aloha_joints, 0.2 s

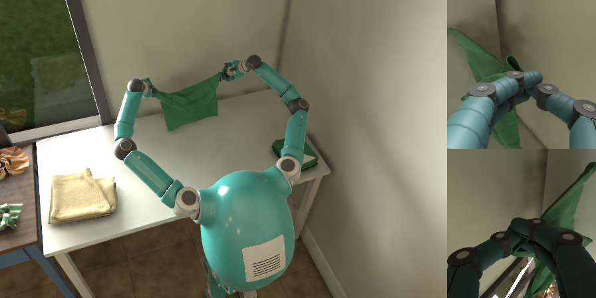R joints 120 66 -63 71 -86 66 29, 724 -192 361, 64 36 -68, -74 3 -68, 0, tips 0 -8 145, 12 -3 144, -12 4 147. L joints 131 66 -84 66 -71 58 19, 735 191 356, 62 -39 -68, 73 -3 68, 0, tips 0 12 143, 12 13 140, -12 3 145. Torso joints 400. Base. Camera -726 443 1608, 59 -27 -76, -37 -93 4
[2.284, 1.157, -1.467, 1.160, -1.234, 1.007, 0.335, 0.00, 0.000, 0.012, 0.143, 0.012, 0.013, 0.140, -0.012, 0.003, 0.145, 2.102, 1.155, -1.104, 1.246, -1.508, 1.157, 0.507, 0.00, 0.000, -0.008, 0.145, 0.012, -0.003, 0.144, -0.012, 0.004, 0.147, 0.400, 0.000, 0.000, 0.000]

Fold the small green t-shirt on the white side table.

[2.260, 1.196, -1.491, 1.252, -1.239, 0.983, 0.383, 0.00, 0.000, -0.008, 0.132, 0.012, 0.020, 0.135, -0.012, 0.021, 0.134, 2.059, 1.192, -1.118, 1.334, -1.505, 1.140, 0.554, 0.00, 0.000, 0.019, 0.128, 0.012, -0.019, 0.134, -0.012, -0.019, 0.134, 0.400, 0.000, 0.000, 0.000]
